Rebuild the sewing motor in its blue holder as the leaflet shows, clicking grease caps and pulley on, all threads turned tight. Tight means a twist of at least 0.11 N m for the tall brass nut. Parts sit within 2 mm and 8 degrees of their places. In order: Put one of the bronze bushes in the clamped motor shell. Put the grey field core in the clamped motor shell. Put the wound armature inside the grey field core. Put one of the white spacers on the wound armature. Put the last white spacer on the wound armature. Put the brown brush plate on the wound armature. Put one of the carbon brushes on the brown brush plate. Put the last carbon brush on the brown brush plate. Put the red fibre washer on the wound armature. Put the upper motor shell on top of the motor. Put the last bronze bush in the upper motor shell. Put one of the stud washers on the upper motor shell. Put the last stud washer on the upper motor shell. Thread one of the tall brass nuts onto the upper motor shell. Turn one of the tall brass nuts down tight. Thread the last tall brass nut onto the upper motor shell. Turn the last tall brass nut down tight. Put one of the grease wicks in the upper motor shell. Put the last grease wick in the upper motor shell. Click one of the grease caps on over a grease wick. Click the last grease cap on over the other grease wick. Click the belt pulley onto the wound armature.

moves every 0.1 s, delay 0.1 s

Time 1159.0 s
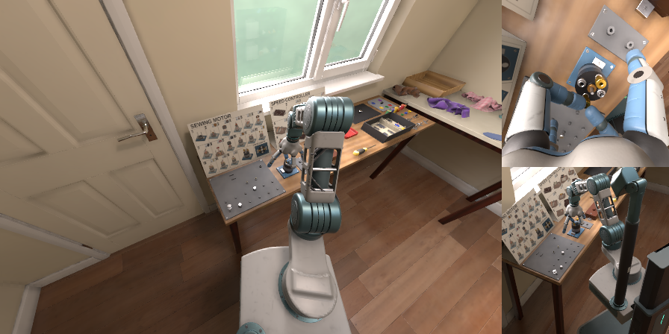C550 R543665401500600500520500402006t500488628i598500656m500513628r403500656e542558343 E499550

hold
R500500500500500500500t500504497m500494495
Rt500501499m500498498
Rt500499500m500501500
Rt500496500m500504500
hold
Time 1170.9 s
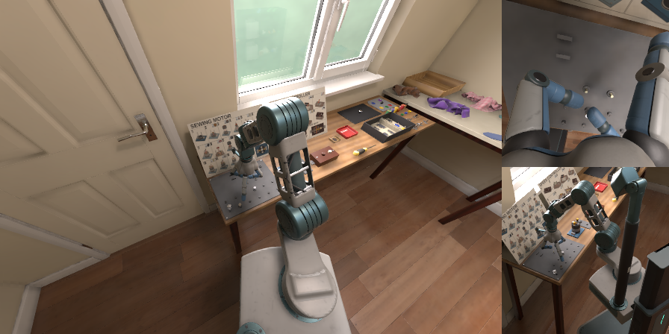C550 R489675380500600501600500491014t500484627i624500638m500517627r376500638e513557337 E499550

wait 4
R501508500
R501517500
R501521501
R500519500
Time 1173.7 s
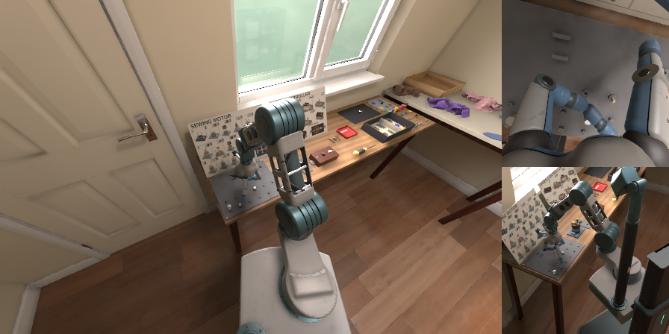C550 R490680380500600501600500491000t500492628i612500648m500508628r387500648e512559339 E499550

Rt500504496i494500504r505500503
Ri494500504m500493494r506500504
Ri494500503r507500504
Ri496500502r506500504
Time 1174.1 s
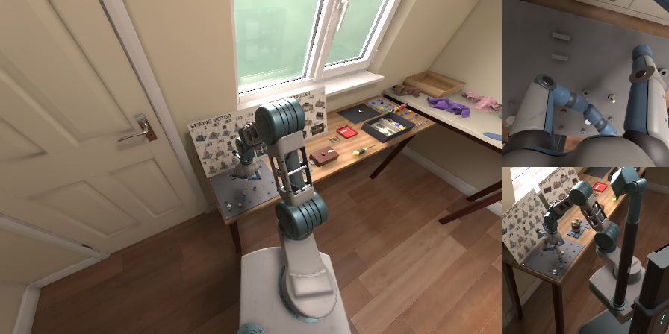C550 R490680380500600501600500491000t500492628i606500652m500508628r392500651e512559339 E499550

Ri497500502r505500503
Ri495500502r504500502
R501494500
R504484502500499500500i498500501
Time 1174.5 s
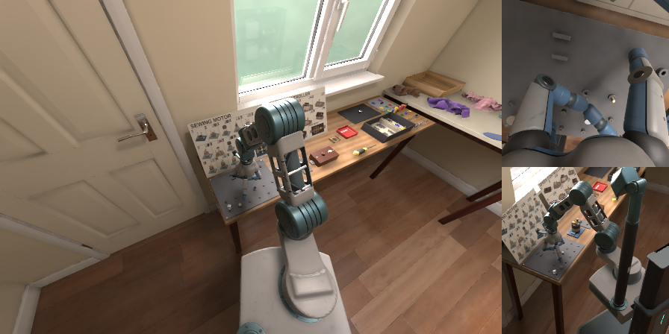C550 R490679380500600500600500491000t500492628i600500655m500508628r398500654e512559339 E499550

R512474506500496500500i498500501r503500501
R524468511500493499500e525490489
R535469517500490499500r503500501
R543475521500488499500
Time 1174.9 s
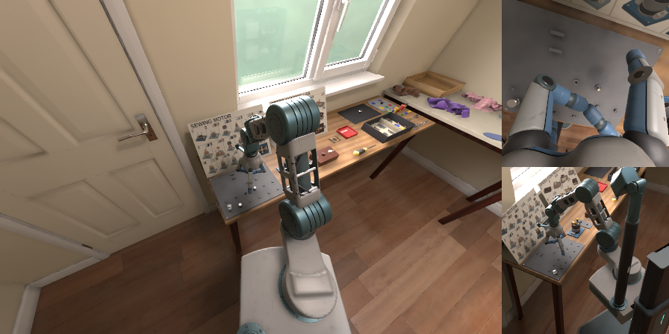C550 R497668384500600501600500498000t500492628i598500656m500508628r401500655e519555335 E499550

R547483523501486499500
R549489524501485499500
R551492525501485499500
R551495525501486499500
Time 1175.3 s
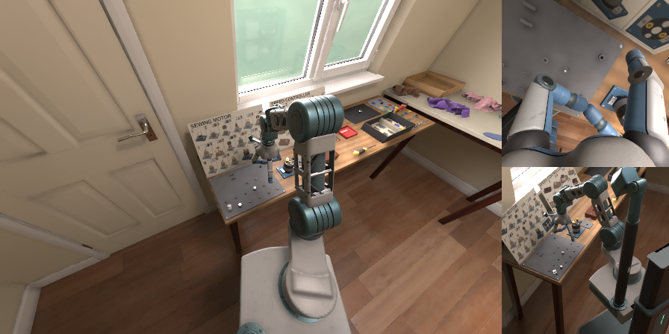C550 R517661394501600502598498519000t500492628i598500656m500508628r403500656e531554335 E499550

R548497524501486498500
R545499522502487499500
R538501519502489499500
R532503515501491499500
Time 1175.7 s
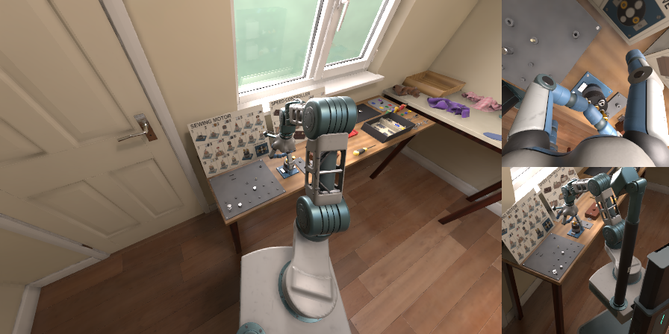C550 R539660405502600505592496540000t500492628i598500656m500508628r403500656e543557340 E499550

R523506511501494499500
R513509506501496500500
R506507503
R502503501
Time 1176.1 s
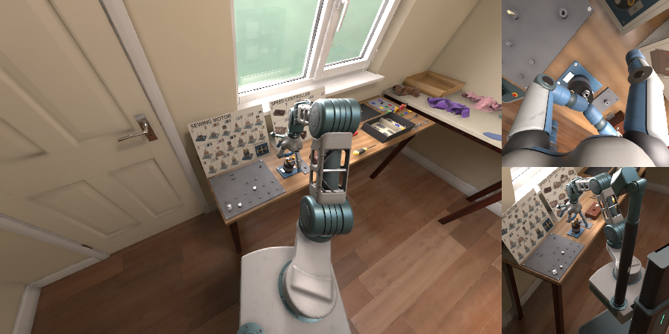C550 R545663408502600505589496546000t500492628i598500656m500508628r403500656e546560343 E499550

R500501500
hold
hold
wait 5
R500501500
